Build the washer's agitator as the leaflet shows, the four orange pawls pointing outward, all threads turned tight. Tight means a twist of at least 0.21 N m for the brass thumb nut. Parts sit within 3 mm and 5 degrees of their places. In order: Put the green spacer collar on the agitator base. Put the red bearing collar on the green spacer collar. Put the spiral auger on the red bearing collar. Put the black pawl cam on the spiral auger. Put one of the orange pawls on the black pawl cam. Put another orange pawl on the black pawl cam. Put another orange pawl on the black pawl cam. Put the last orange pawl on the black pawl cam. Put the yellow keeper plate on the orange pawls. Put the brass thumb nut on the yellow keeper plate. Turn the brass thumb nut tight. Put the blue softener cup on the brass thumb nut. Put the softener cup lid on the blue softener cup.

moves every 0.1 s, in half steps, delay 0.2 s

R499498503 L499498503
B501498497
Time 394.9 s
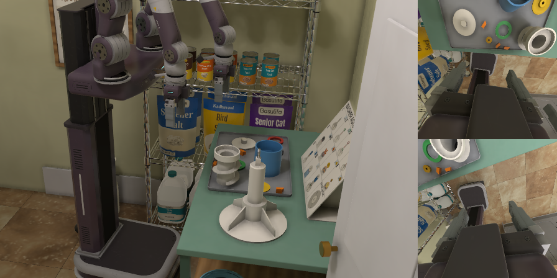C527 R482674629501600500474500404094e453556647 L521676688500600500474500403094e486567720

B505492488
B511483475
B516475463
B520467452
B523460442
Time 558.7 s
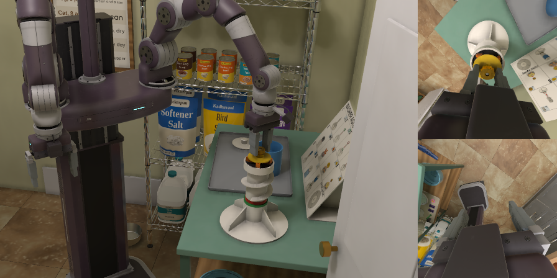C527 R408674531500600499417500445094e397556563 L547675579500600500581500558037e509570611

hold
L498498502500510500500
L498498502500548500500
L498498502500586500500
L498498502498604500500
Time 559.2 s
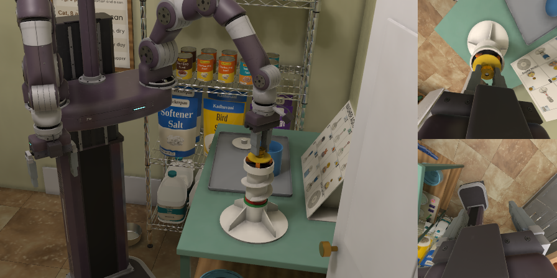C527 R408674531500600499417500445094e397556563 L547675580500600500582500558029e509570612

L498498500498608500500
L498498500498608500500
L498498500500608498500
L496498500500606498500
L496498502498608500500
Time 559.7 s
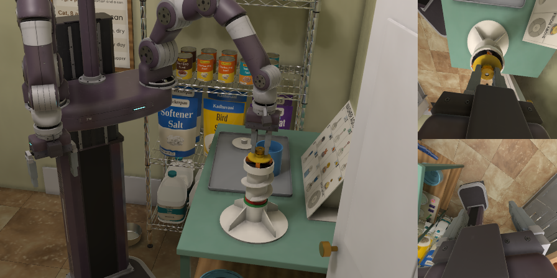C527 R408674531500600499417500445094e397556563 L548675580500600500596500472029e509570612

L496498502498606500500
L496498502498606500500
L496496502500608498500
L496496502500608498500
L496496502500608500500
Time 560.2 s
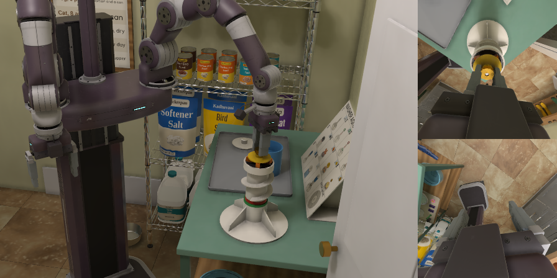C527 R408674531500600499417500445094e397556563 L548675579500600499540500408029e509570612

L496496502500608500500
L496496502500608500500
L496496502500602500500
L496496504500576500500
L496496504500552500500
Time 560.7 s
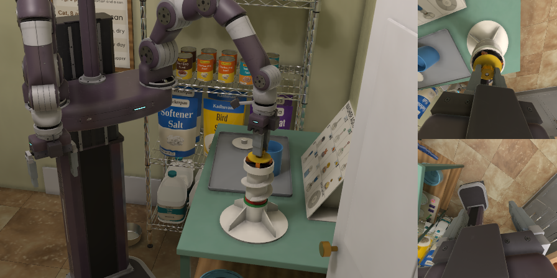C527 R408674531500600499417500445094e397556563 L548675579500600500438500421029e509570611

L496496504500540500500
L498496502498536500500
L500496502500522500500
L500496502500508500500
hold
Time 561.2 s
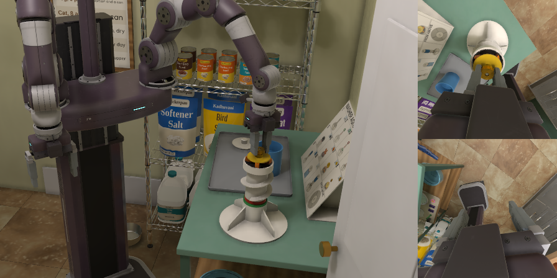C527 R408674531500600499417500445094e397556563 L547675579500600500408500461029e508570612

hold
L500496502500512500500
L500496502500522500500
L500496502500528500500
L500496502498526500500
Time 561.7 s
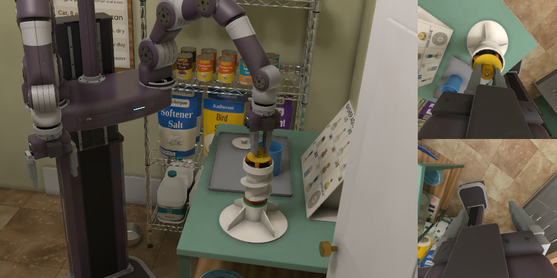C527 R408674531500600499417500445094e397556563 L547675579500600500405500469029e509570611

L500496502498518500500
hold
hold
L500496502500502498512
hold
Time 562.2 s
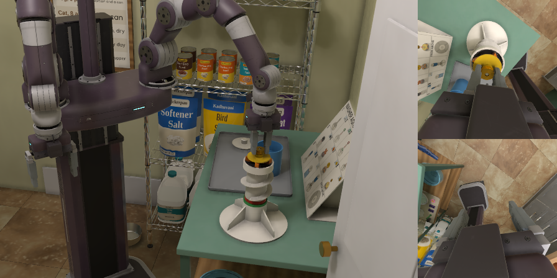C527 R408674531500600499417500445094e397556563 L547675579499600499402499482029e509570612

L498496502500502500500
hold
L498500502
hold
hold
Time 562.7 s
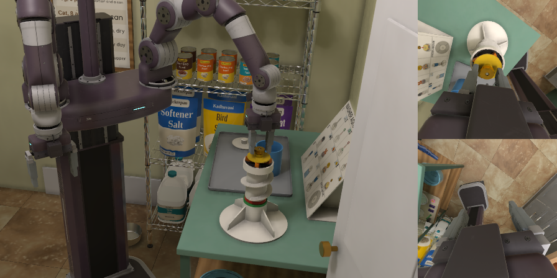C527 R408674531500600499417500445094e397556563 L547675580500600499401500483041e508570612

hold
hold
hold
L498500500
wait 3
L498476502
L500454506
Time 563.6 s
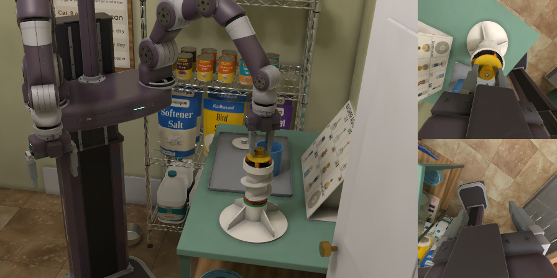C527 R408674531500600499417500445094e397556563 L547675579500600499401500483041e509570611

L502444516500494500500
L504446530500486498500
L512468558498472498500
L518496584498458498500
L522524596498454496500
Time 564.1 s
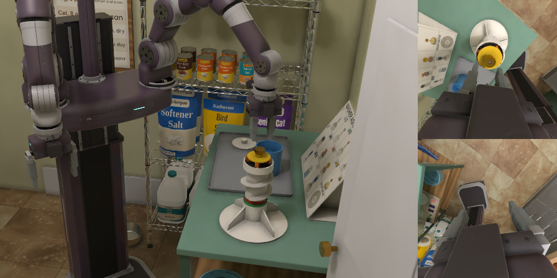C527 R408674531500600499417500445094e397556563 L548664583501600499403501477041e505564616

L522540594498454496477
L520550588496450496500
L518556584496444494500
L516560584496444492500
L516562586496444494500
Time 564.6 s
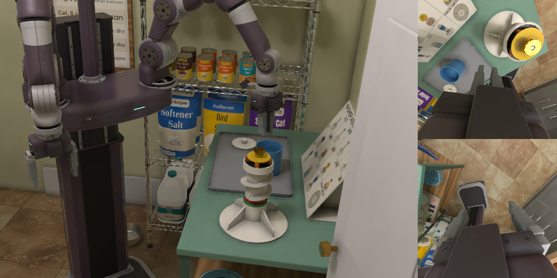C527 R408674531500600499417500445094e397556563 L554673607505600496422501438018e509563627

L518562586496446494500
L518564584498448494500
L518566584498448494500
L518564582498448492500
L516562578496450492500
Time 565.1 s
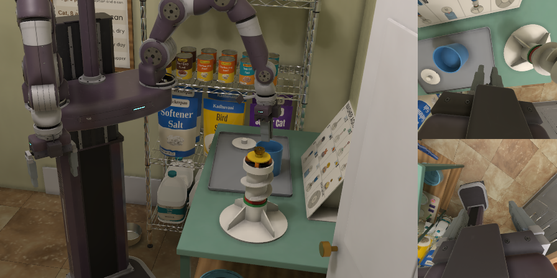C527 R408674531500600499417500445094e397556563 L559690628511599496460501408018e518571636

L514558572496452492500
L510550556498466494500
L504538538500482496500
L500526518
L498516508
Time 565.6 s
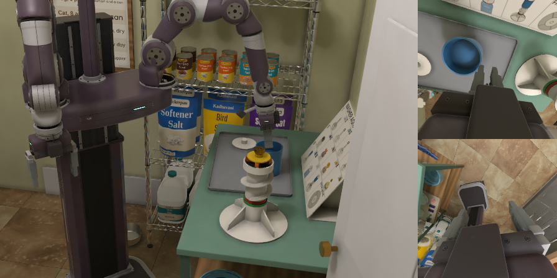C527 R408674531500600499417500445094e397556563 L563704645517599499497499400018e526583646

L498510502
L498504500500498500500
L498502500
hold
hold
